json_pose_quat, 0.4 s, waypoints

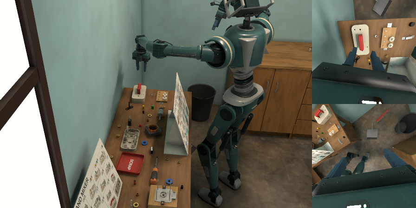R 393 -228 416, 15 25 -96, 41 -90 -17, 110. L 569 313 209, 0 -1 -100, -91 -42 1, 41. Base. Camera -896 1633 1275, 58 -58 -56, -70 -72 2
{"right": {"position": [0.393, -0.228, 0.416], "rotation": [0.109, -0.969, -0.198, -0.102], "gripper": 0.110}, "left": {"position": [0.569, 0.313, 0.209], "rotation": [0.004, 0.843, -0.537, 0.000], "gripper": 0.041}, "base": [0.000, 0.000, 0.000]}

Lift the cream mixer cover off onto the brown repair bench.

{"left": {"position": [0.573, 0.332, 0.109], "rotation": [0.003, 0.916, -0.401, 0.001]}}
